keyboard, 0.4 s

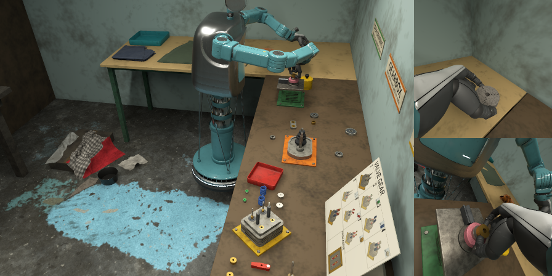R 475 934 1912, 0 100 -1, -40 1 92, 13, tips 17 27 107, 18 66 108, 6 44 67. L 627 888 2243, 59 71 -38, -54 1 -84, 35, tips 15 -12 124, 15 -79 125, 7 -45 63. Base. Camera 1086, -3 58 82, 100 5 0

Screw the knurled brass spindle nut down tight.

R> d1 s1 e39 x13 middle 0 1 -3 L> x15
